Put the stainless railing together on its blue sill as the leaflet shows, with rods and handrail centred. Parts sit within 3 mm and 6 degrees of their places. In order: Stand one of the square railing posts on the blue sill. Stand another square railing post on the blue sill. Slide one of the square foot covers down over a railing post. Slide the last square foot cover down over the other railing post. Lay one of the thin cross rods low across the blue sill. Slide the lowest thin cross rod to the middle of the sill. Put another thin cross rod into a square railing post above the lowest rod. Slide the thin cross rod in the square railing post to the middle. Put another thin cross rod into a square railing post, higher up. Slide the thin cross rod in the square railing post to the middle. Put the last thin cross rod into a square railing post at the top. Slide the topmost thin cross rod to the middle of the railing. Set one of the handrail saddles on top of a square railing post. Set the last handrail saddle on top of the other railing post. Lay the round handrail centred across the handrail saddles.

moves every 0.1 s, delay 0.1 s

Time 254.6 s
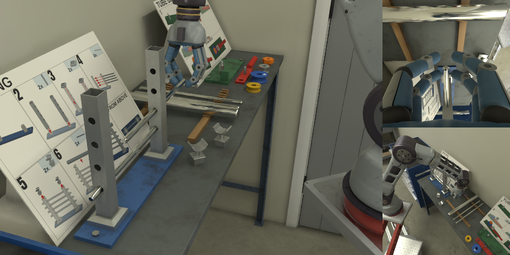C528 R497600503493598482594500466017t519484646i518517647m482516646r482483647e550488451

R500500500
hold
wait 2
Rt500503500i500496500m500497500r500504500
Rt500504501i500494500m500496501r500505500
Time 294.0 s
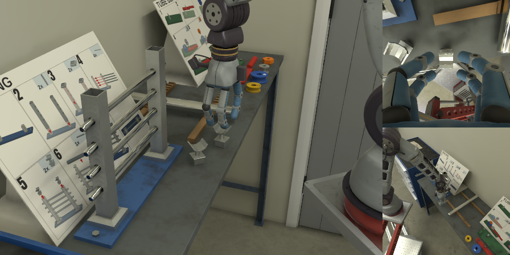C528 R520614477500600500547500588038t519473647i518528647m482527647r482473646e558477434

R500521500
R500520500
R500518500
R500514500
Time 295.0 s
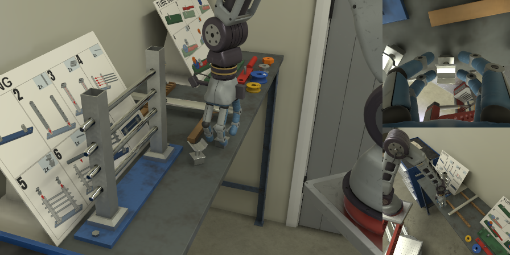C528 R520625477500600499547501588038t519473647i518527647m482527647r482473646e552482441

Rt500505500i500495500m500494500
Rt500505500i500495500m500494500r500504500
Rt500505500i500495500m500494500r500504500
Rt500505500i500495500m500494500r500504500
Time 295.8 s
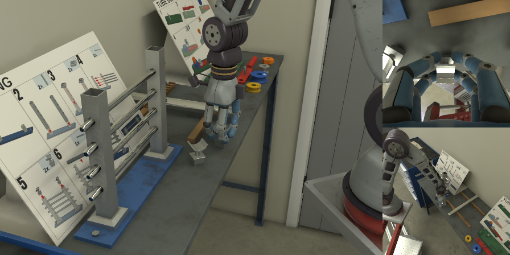C528 R520625477500600499547501588014t519486647i518516647m482515647r482482647e552482441

Rt499500500i500495500r500499500
Rt500499500i500495500r500499500
Ri500495500
Ri500494500
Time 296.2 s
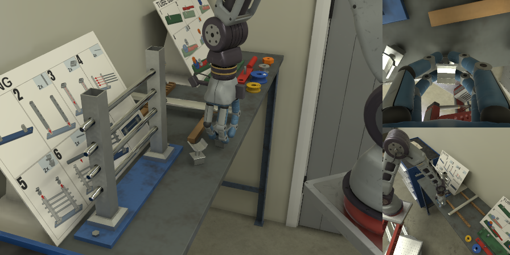C528 R520625477500600499547501588007t518487647i518510647m482516647r482482647e552482441

Rt500501500i500499500m500497499r500501500
Rt500505498i500495497m500492497r500506498
Rt500508497i500491495m500487495r500511496
Rt500510496i500488494m500484494r500515495
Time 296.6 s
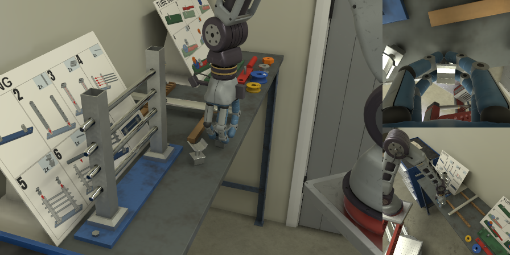C528 R520625477500600499547501588001t519488646i518505645m482515647r482483647e552482441

R500493498i500491496
R500482495
R500471485t500508497i500492497
R500464471500499500500m500493497
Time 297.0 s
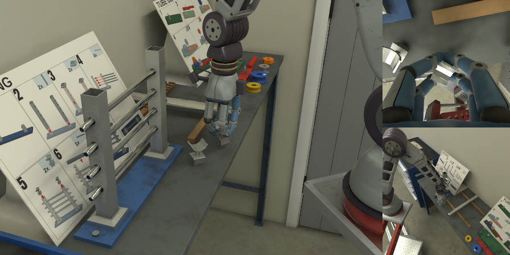C528 R520620475500600499547501588000t519490646i518502644m482506644r482493643e554480439

R498462461500498500500r500505498
R495462459500497500500t500509496
R491462461500497500500i500491496
R487461462499497500500
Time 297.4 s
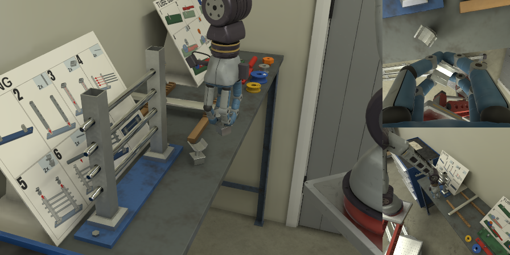C528 R519605460500600500544500590000t519490646i518502644m482506644r482493643e564472423

R482462463499497500500
R479462465499497500500m500492497r500506498
R476462466499497500500
R473462468499497500500
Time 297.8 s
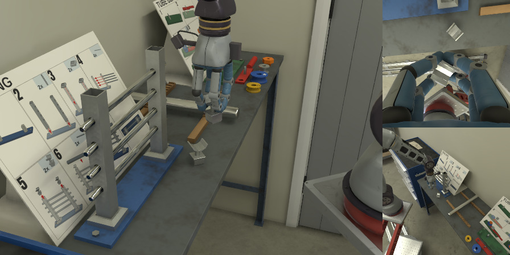C528 R511590445500600500540500592000t519490646i518502644m482506644r482493644e573468410

R469463469500497500500
R468464471500497500500
R466466472499497500500
R464467473499498500500
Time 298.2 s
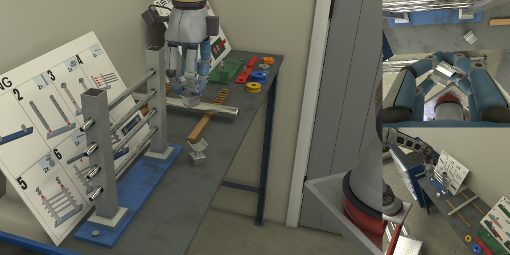C528 R499575433500600501536499593000t519490646i518502644m482505644r482493644e577467405

R462469473499498500500
R461470473
R461472474
R460474473
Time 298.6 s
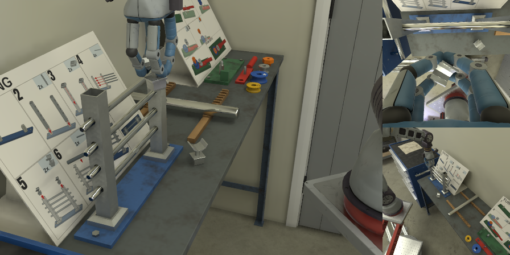C528 R483562422500600500534500594000t519490646i518502644m482505644r482493644e571468404

R459477471
R459481468
R466490471
R478503478
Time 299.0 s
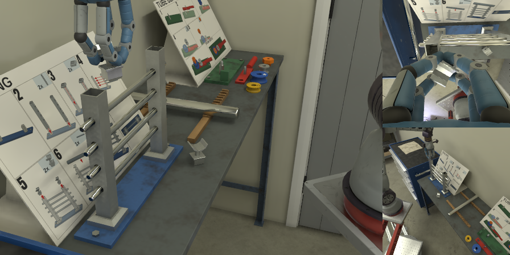C528 R467553410500600500534500594000t519490646i518502644m482505644r482493644e559471403

R489508487
R496506494
R499501498500500500500
hold
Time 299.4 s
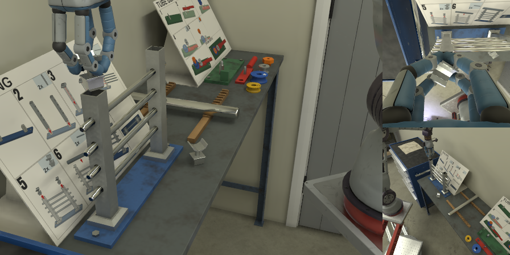C528 R462555405500600500534500594000t519490646i518502644m482505644r482493644e553473401

hold
hold
R500500501500495501500
R500500501500490502500
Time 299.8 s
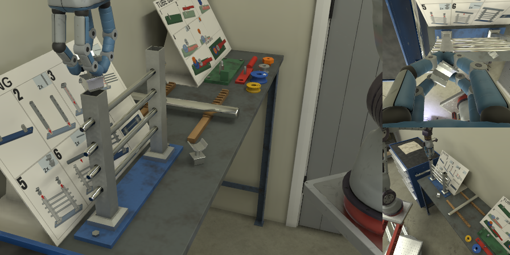C528 R462555405500600500533500594000t519490646i518502644m482505644r482493644e553473401

R500499501500486502500
R499499501500485502500
R499499501500484502500
R500499501501484503500
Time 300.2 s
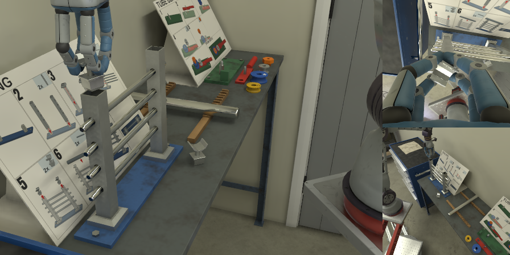C528 R462555406498600500514500599000t519490646i518502644m482505644r482493644e554472401

R500499501501483503500
R500500501500483503500
R500501501500484502500
R500499501500484502500
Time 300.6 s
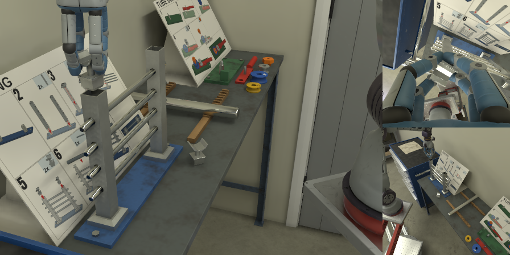C528 R462555406494600500490500600000t519490646i518502644m482505644r482493644e556471402

R499499501501486502500
R500499501500489502500
R500500500500494501500
hold
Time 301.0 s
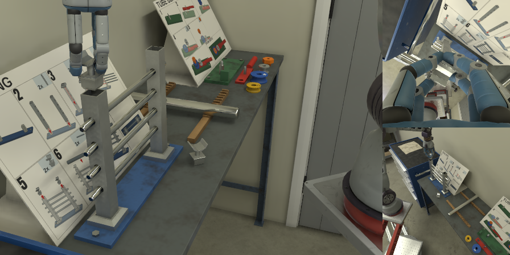C528 R461555406491600499472499596000t519490646i518502644m482505644r482493644e558471402

hold
R500499500500500500500
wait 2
R500504500
R501508500
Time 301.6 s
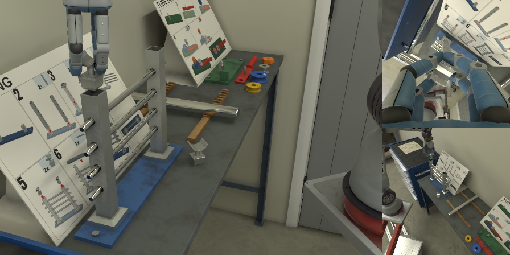C528 R461555406491600499472498596000t519490646i518502644m482505644r482493644e558471402

R501511500
R500510501
R499510501
R500510500
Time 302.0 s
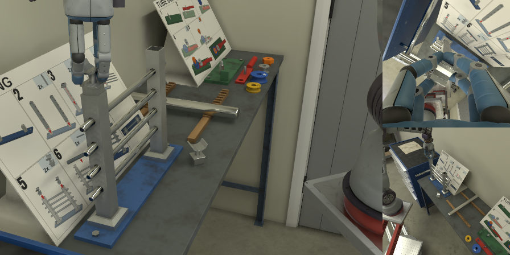C528 R461559406491600499472498596000t519490646i518502644m482505644r482493644e557471402

hold
R500502500t499499500i500503502m500505502r500496502
R500500500r500499502
Ri500502502r500500502
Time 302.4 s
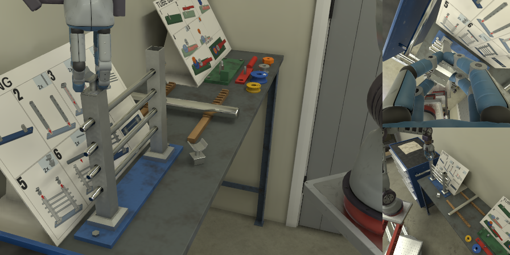C528 R461562406491600499472498596000t519490646i518502645m482506645r482493644e556472402

Rt500499500i500509501m500504501r500496502
R500500500t500495500i500511500m500507500r500491501
R500499500t500492500i500514500m500509500r500485501
R500498500t500490500i500513500m500511500r500481501
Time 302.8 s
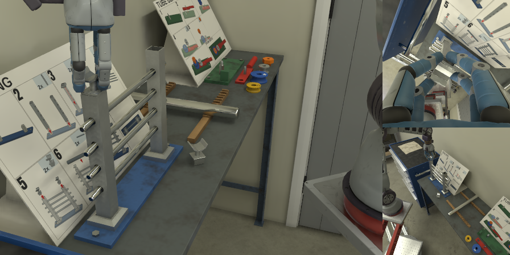C528 R461562406491600499472498596006t518487646i518510647m482512646r482490646e556472402

Rt500490500i500512500m500511500r500484500
Rt500489500i500512500m500512500
Rt500489500i500512500m500512500r500492500
Rt500489500i500512500m500512500r500492500
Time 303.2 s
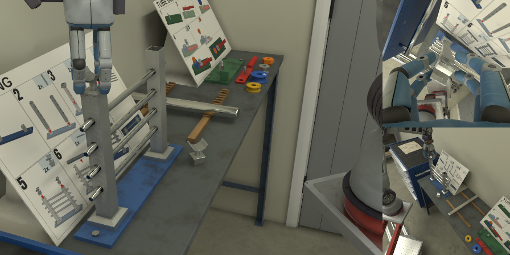C528 R461561406491600499472498596034t518475646i518524647m482524646r482471646e556472402

Rt500492500i500509500
hold
R500499500
hold
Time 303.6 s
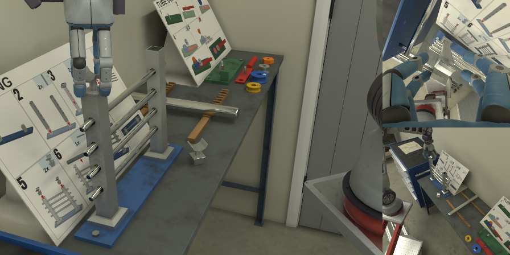C528 R461561406491600499472498596057t518464646i518536647m482536646r482464646e556472402

R500497500
R500491500
R500483500
R500477500
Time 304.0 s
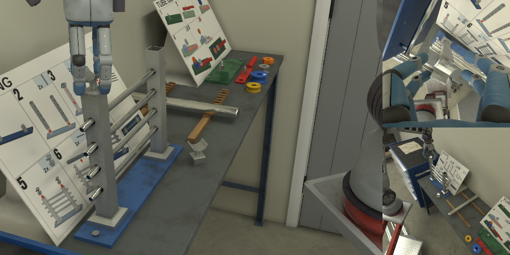C528 R461559406491600499472498596058t518463646i518537647m482536646r482464646e557471402

R500476500
R500485500
R500495500
R500500500
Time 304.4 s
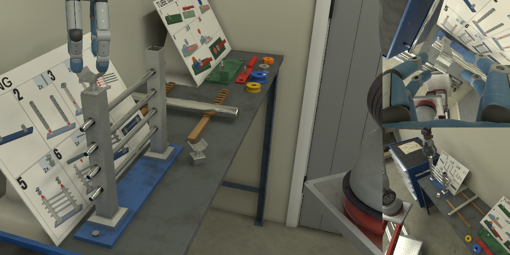C528 R461551406491600499472498596058t518463646i518537647m482536646r482464646e559471402

hold
R502500501t500502500i500498500m500499500r500502500
R512500503t500505500i500495500m500495500r500505500
R523500506501499500500
R534506513502498500500t500505500i500495500r500505500
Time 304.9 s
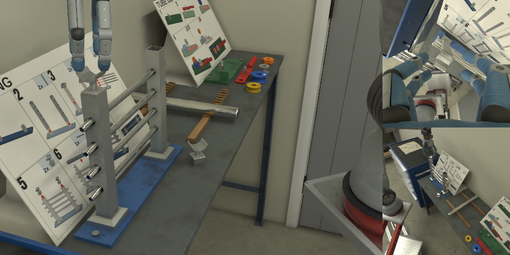C528 R463551407491600499472498596054t518465647i518535647m482535646r482465646e560470402

R538516519502497500500t500505500i500495500m500496500r500505500
R538525524t500505500i500495500m500496500r500505500
R533530525501498499500t500501500i500499500m500499500r500501500
R530534526t500504499i500493499m500494499r500506499
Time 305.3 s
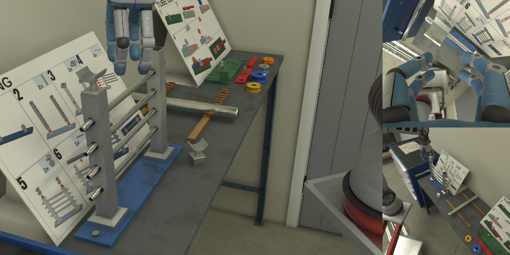C528 R478557414491600501469496595042t518471647i518529647m482530646r482471646e572467402

R527535527501499500500t500501500i500498500m500499500r500501500
R525537528i500498500m500498500r500502500
R523538528501499500500i500501501m500500501r500499501
R521539528i500501500
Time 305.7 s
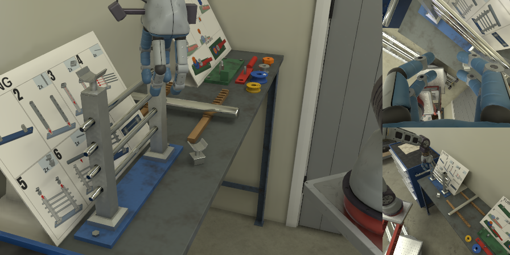C528 R489571425491600501467496594037t518473646i518526646m482527646r482474646e576467404

R520539528r500499500
R518540528501499500500
R518539529
R516540530
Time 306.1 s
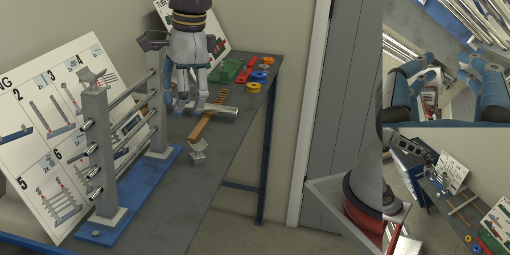C528 R498588436491600502466496594038t518473646i518527647m482527647r482473647e572468407

R514540530501500500500
R511540531502499500500
R510537530502498500500
R505530526502498500500
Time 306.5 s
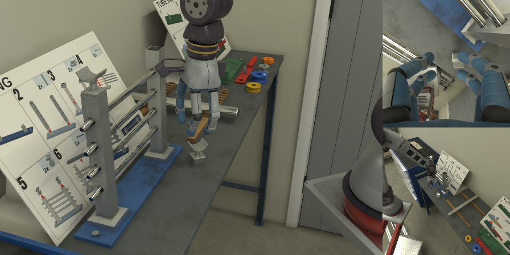C528 R504604448491600502465495594038t518473646i518527646m482527647r482473646e562471416

R501521520
R498510512
R499503505
hold
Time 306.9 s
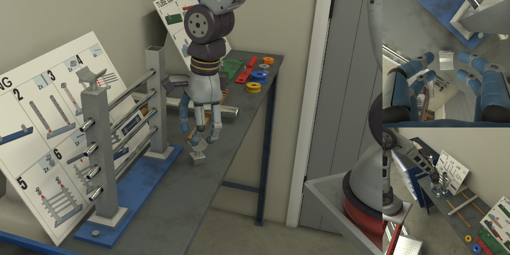C528 R505614457492600503463494593038t518473646i518527646m482527647r482473646e555475424

R500500500
hold
hold
R500508500501499500500
R500516500
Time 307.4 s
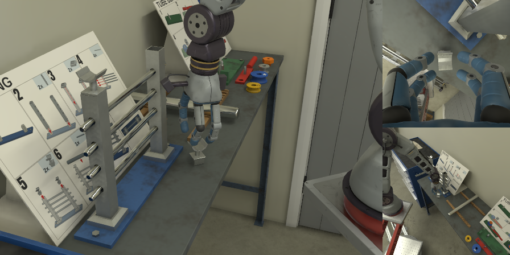C528 R505614457491600504463493593038t518473646i518527646m482527647r482473646e555475424

R500521499
R500520500
R500518500
R500515500
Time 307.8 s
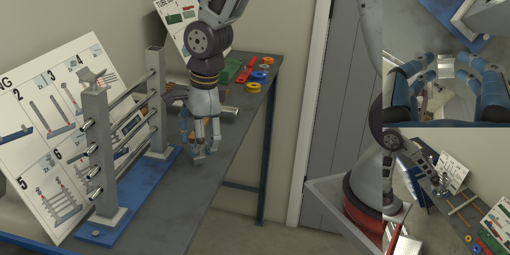C528 R505622457491600505463493592038t518473646i518527646m482527647r482473646e550478427

hold
R501503500
hold
hold
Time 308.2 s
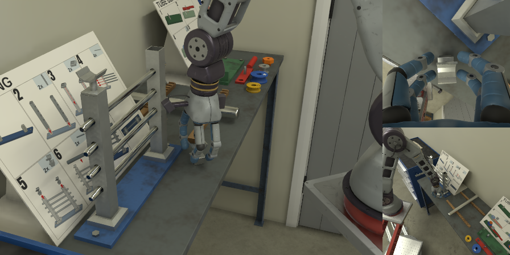C528 R505625457491600505463492592038t518473646i518527646m482527647r482473646e547480429

Rt500501500i500499500m500498500r500501500
Rt500505500i500495500m500495500r500505500
Rm500495500
Rt500505500i500495500m500495500r500505500
Rt500505500i500495500m500495500r500505500
Rt500505500i500495500m500495500r500505500
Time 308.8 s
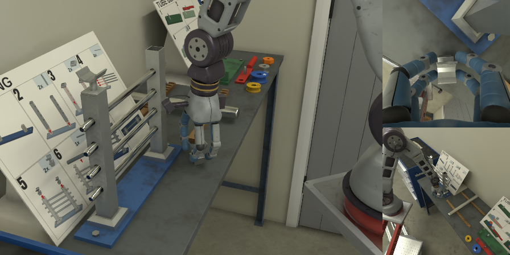C528 R505625457491600505463492592028t518478646i518522646m482522647r482477646e547480429

Rt500505500i500495500m500495500r500505500
Rt500505500i500495500m500495500r500505500
Rt500505500i500495500m500495500r500505500
Rt500505500i500495500m500495500r500500501
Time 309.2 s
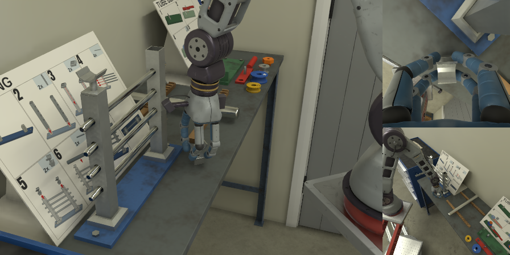C528 R505625457491600505463492592016t518484646i518517647m482516647r482483647e547480429

Rt500505500i500495500m500495500r500499500
Rt500502500i500495500m500495500
Rt500499500i500501500m500495500
Rt500502499i500497499m500497499r500504499
